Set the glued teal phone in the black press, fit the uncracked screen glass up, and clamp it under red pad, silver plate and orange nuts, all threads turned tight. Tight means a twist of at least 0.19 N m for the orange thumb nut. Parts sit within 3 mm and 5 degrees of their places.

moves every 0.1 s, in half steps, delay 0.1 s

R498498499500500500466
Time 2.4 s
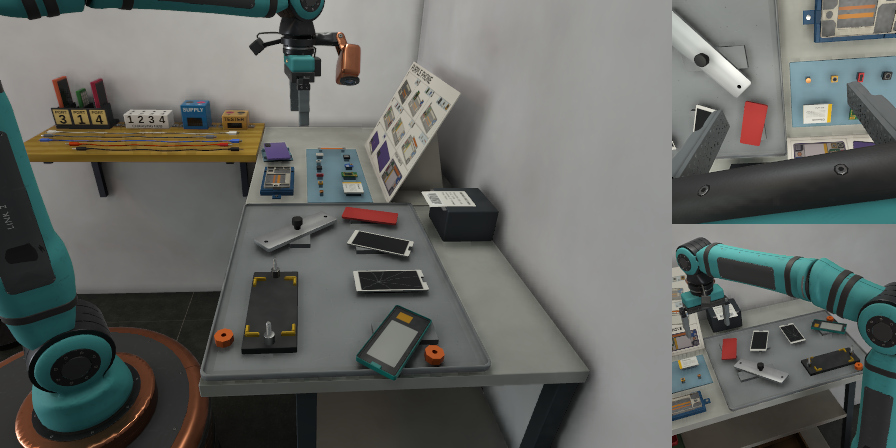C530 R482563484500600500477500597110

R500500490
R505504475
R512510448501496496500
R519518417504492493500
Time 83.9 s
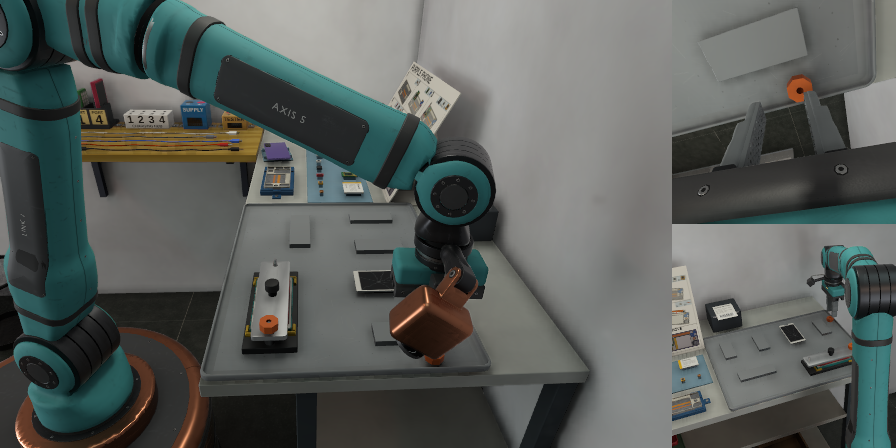C530 R536606361500600500600500501037

R506504502
hold
hold
R499506502
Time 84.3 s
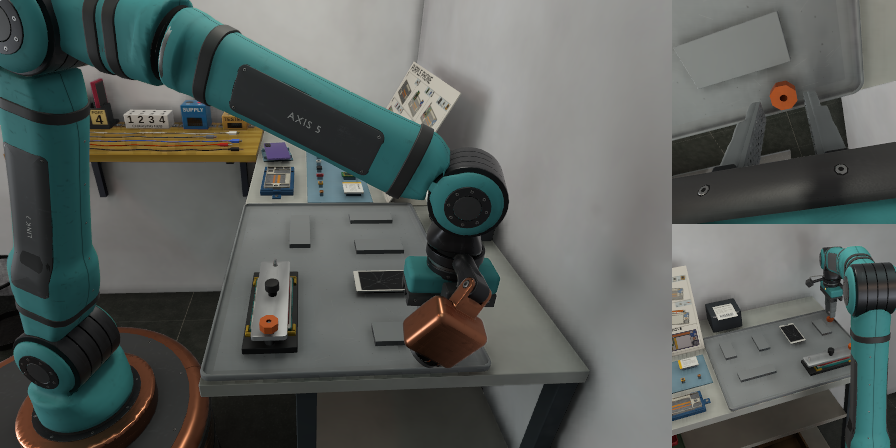C530 R538608361500600500600500500037

R499516502500502500500
R499526502
R497530500
R496526502
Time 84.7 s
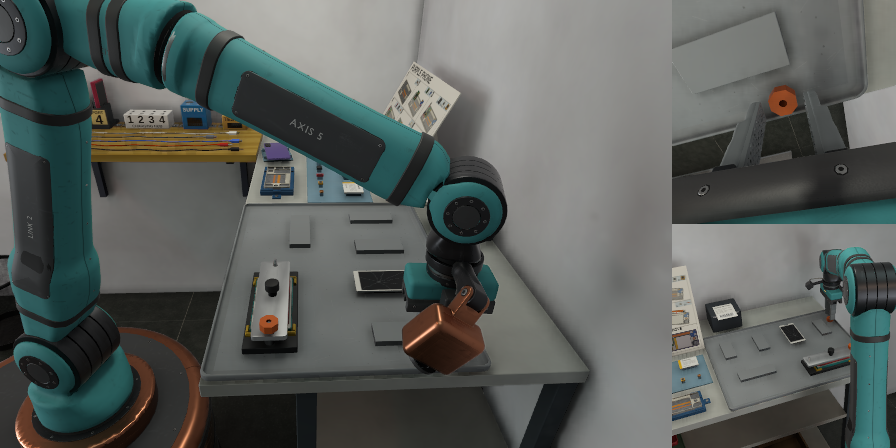C530 R539611361500600500600500500037

R496518502
R497508503
R499502502
hold
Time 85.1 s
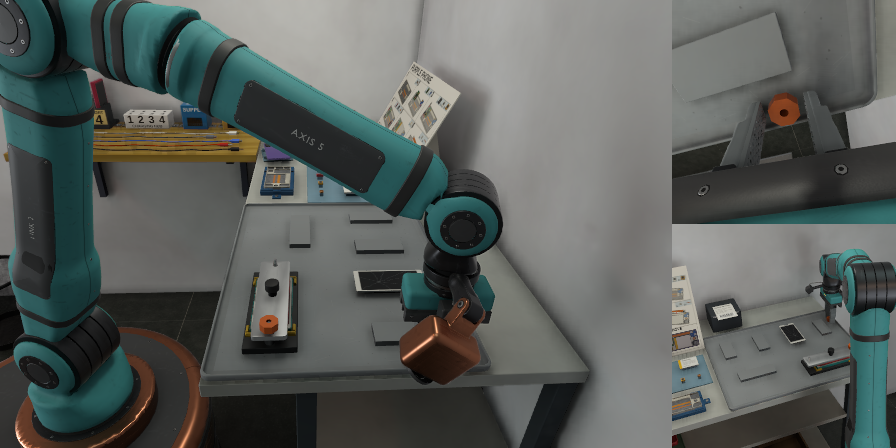C530 R538615361500600500600500500037

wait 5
R497494503
hold
hold
R497498500
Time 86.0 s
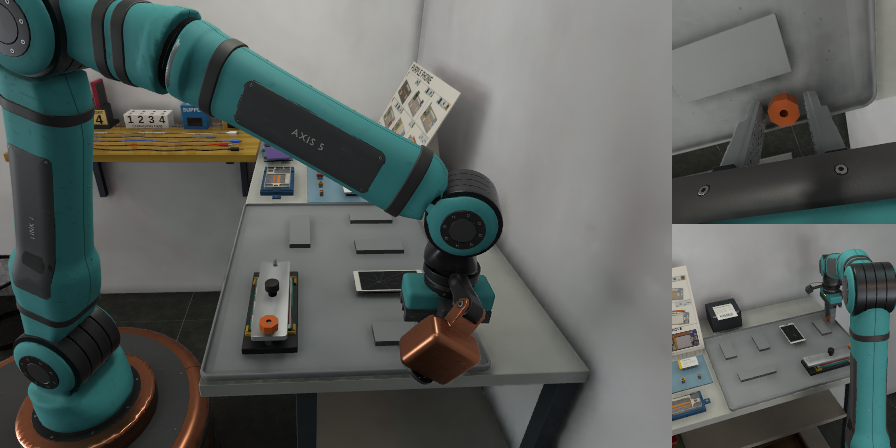C530 R538614361500600500600500500037

hold
hold
R499496502500500500492
hold
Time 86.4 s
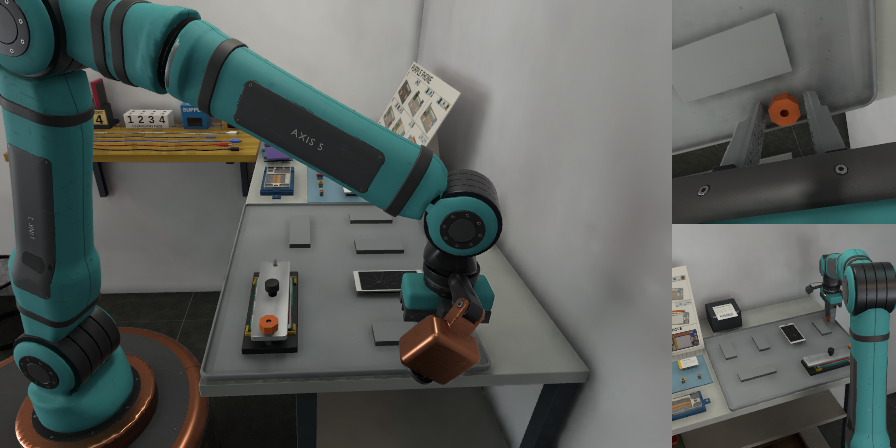C530 R538615361500600500600500500037

R499496502500500500492
hold
R497498500500500500492
hold
